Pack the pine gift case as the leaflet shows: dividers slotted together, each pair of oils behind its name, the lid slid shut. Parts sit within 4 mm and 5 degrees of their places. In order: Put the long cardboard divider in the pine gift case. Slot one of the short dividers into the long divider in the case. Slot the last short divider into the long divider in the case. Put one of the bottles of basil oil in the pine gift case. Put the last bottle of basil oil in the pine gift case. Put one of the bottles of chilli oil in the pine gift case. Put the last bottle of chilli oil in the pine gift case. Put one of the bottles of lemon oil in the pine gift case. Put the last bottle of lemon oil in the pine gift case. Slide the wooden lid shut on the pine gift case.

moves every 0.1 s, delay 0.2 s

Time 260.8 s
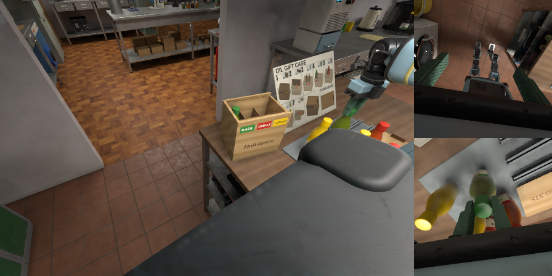C544 R630599387500600500595500530028e620537310 L421515294500600501584500555110e393498232 E467544

R500450500e496491504
R499449500500500501500
R497446500
R489449500501498500500
R481452499501496499500
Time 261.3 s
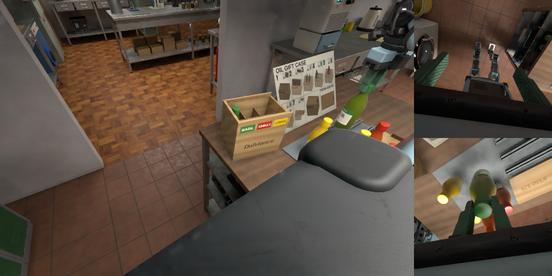C544 R630573387499600500595501530028e618530311 L421515294500600501584500555110e393497232 E467544

R469463497500493499500
R458476496500490500500
R452488496500489500500
R449495495500489500500e499491495
R448498495500489501500e497490497
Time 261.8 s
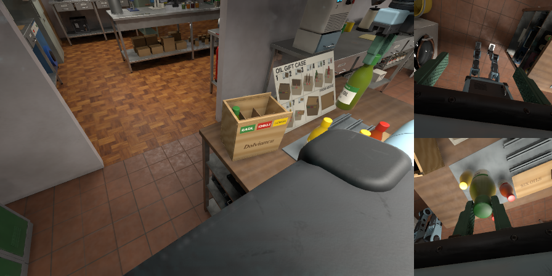C544 R617552386500600500592500540028e614517311 L421515294500600501584500555110e393498232 E467544

R448498495500488501500e494490500
R447498495500488500500e491489503
R447500495500488500500e488487505
R447498495500488500500e486486505
R448499495500488500500e483486508
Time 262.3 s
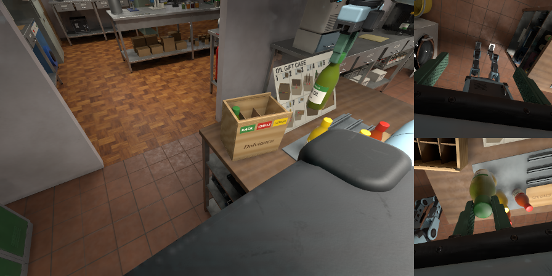C544 R589551383500600500581500559028e611512311 L421515294500600501584500555110e393498232 E467544

R447499495500488501500
R448498496500488501500
R448498496500488500500
R448498495501489500500
R449498495501489500500e474490511
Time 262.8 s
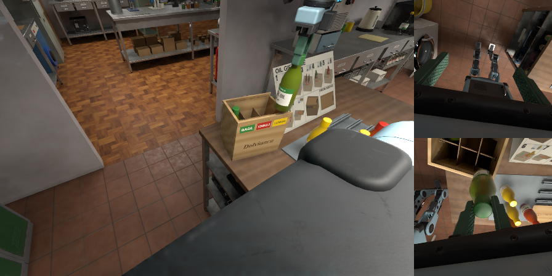C544 R560551380499600500566500576028e601504315 L421516295500600501584500555110e393498232 E467544

R451499495500489500500e473493512
R460499497500491500500
R471498498500493500500
R485498498
hold
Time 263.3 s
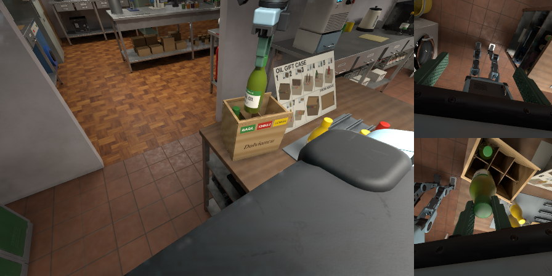C544 R534550377500600500549500587028e587498320 L421515294500600501584500555110e393498232 E467544

R500498500
hold
R500500500
R500508500
R500518500
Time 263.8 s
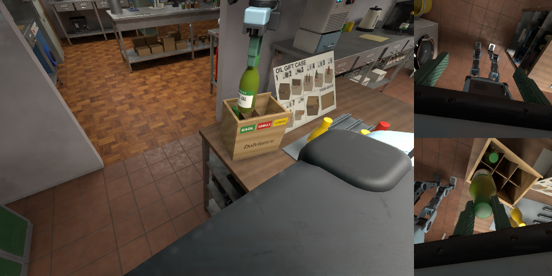C544 R530550377500600500546500589028e584497321 L421515294500600501584500555110e393498232 E467544

R501524500
R501525500
R500525500
R500526499
R500525499
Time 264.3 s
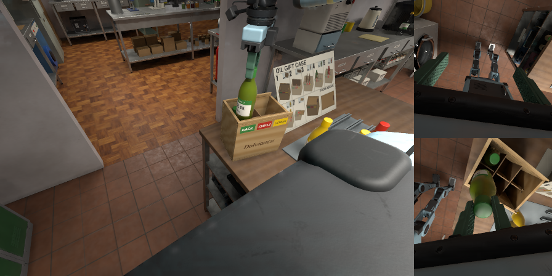C544 R530560377500600500547500588028e585500323 L421515294500600501584500555110e393498232 E467544

R500526499
R500528500
R500531500
R500537500500499500500
R500541499e499515510
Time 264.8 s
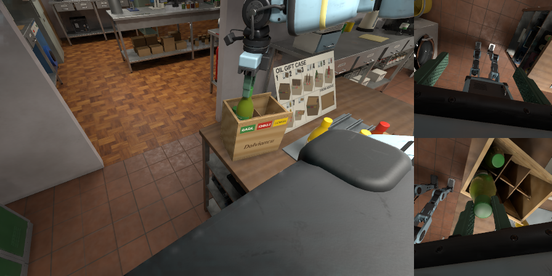C544 R530576377500600500547500588028e586504326 L421515294500600501584500555110e393498232 E467544

R500537499e499515508
R500529500
R500522500
R500517500
R500515499
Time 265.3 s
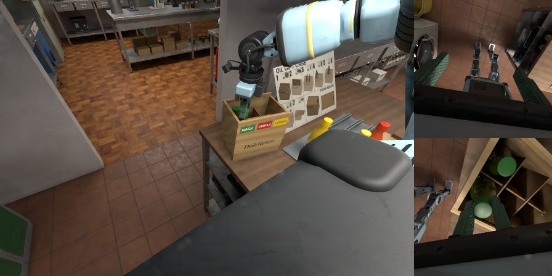C544 R530596377500600500546500589028e585511330 L421515294500600501584500555110e393498232 E467544

R500514500
R500508500
hold
hold
hold
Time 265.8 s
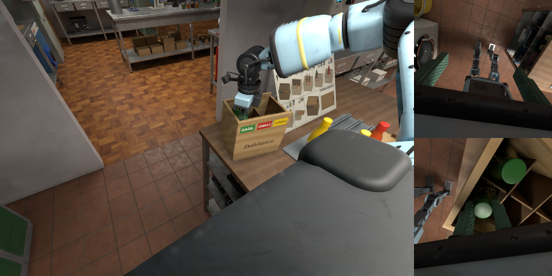C544 R530604377500600500546500589028e583514333 L421515294500600501584500555110e393498232 E467544

R500499500
hold
hold
R500499500
hold
hold
